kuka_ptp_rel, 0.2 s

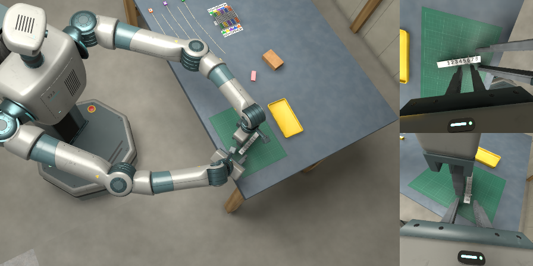R joints 76 -4 -55 39 -96 67 -47, 818 171 20, 14 68 -72, 98 -20 0, 43. L joints 88 20 -78 50 -99 96 17, 802 225 27, 2 1 -100, -21 -98 -1, 25. Torso joints 601. Camera 814 -359 1482, -12 34 -93, 88 48 6

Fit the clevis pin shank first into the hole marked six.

R: PTP_REL {A1 0.10, A2 1.59, A3 -0.01, A4 3.21, A5 -0.02, A6 0.55, A7 1.71}
R: GRIP(49.9)
L: PTP_REL {A1 0.52, A2 4.80, A3 0.73, A4 8.88, A5 -2.03, A6 -3.26, A7 3.73}
L: GRIP(37.3)
